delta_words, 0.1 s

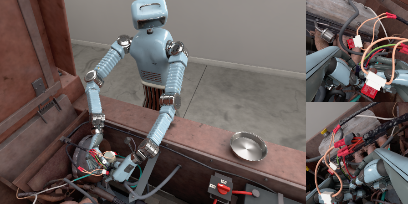R -289 769 404, 80 36 -47, -58 30 -76, 0, tips 18 73 128, 19 104 127, 7 67 82, -9 61 62, -21 61 54. L -279 798 408, -68 45 58, 46 -35 81, 0, tips 18 -72 127, 19 -105 127, 6 -62 79, -10 -63 58, -22 -63 51. Camera 1633, -5 68 73, 100 8 0

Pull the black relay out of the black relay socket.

R right 3 up 3 near 1 tipaway 0t500525491i503471489m501499496r500501497l500501497 L right 3 down 4 away 3t499483493i501523494m501500496r500498498l500500500
